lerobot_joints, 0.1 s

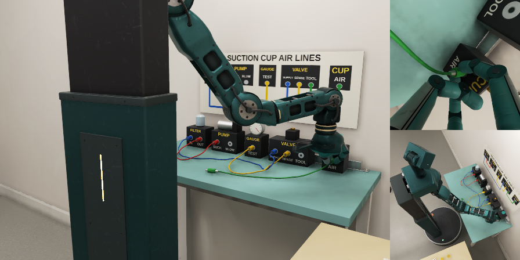R joints 46 29 72 2 -99 -42, 507 -336 40, 68 -4 -73, 73 -4 68, 23, tips 0 30 104, 13 8 150, -13 7 149. Torso joints 639. Base. Camera -672 -518 376, 84 50 -20, 51 -86 0
{"j1.pos": 45.6, "j2.pos": 29.0, "j3.pos": 72.0, "j4.pos": 2.0, "j5.pos": -98.7, "j6.pos": -41.8, "grip.pos": 16, "thumb_x.pos": 0.0, "thumb_y.pos": 29.6, "thumb_z.pos": 104.5, "index_x.pos": 13.3, "index_y.pos": 7.7, "index_z.pos": 149.6, "middle_x.pos": -12.7, "middle_y.pos": 7.3, "middle_z.pos": 149.4, "t1.pos": 638.6, "forward.pos": 0.0, "left.pos": 0.0, "turn_left.pos": 0.0}

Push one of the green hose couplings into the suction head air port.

{"j1.pos": 45.5, "j2.pos": 28.8, "j3.pos": 72.3, "j4.pos": 2.0, "j5.pos": -98.8, "j6.pos": -41.8, "grip.pos": 15, "thumb_x.pos": 0.0, "thumb_y.pos": 29.6, "thumb_z.pos": 105.5, "index_x.pos": 21.3, "index_y.pos": 12.7, "index_z.pos": 147.6, "middle_x.pos": -20.7, "middle_y.pos": 12.3, "middle_z.pos": 147.4, "t1.pos": 638.6, "forward.pos": 0.0, "left.pos": 0.0, "turn_left.pos": 0.0}
